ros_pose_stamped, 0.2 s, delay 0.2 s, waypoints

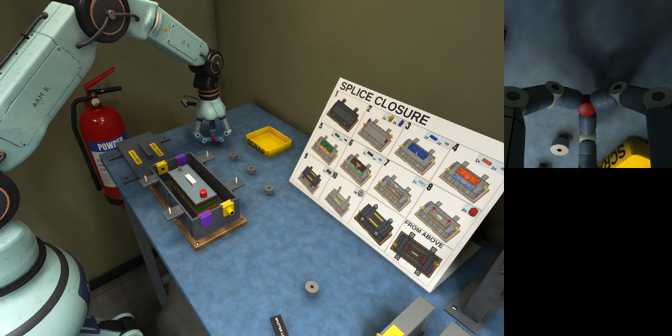R 533 203 26, -1 0 -100, 100 0 -1, 10, tips 0 -14 132, 10 5 132, -12 6 132. Base. Camera 121 -600 581, 46 66 -60, 81 -59 -2
pose: {position: {x: 0.5328, y: 0.2034, z: 0.0260}, orientation: {x: -0.707, y: -0.707, z: 0.005, w: 0.003}}
gripper: {position: 0.0101}
thumb: {thumb_x: 0.0000, thumb_y: -0.0141, thumb_z: 0.1320}
index: {index_x: 0.0104, index_y: 0.0055, index_z: 0.1322}
middle: {middle_x: -0.0117, middle_y: 0.0064, middle_z: 0.1320}
base: {forward: 0.0000, left: 0.0000, turn_left: 0.000}

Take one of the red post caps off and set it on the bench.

pose: {position: {x: 0.5341, y: 0.2039, z: 0.0001}, orientation: {x: -0.705, y: -0.709, z: 0.000, w: 0.004}}
gripper: {position: 0.0000}
thumb: {thumb_x: 0.0000, thumb_y: -0.0058, thumb_z: 0.1268}
index: {index_x: -0.0027, index_y: -0.0020, index_z: 0.1205}
middle: {middle_x: 0.0004, middle_y: -0.0014, middle_z: 0.1221}
base: {forward: -0.0002, left: -0.0001, turn_left: 0.000}
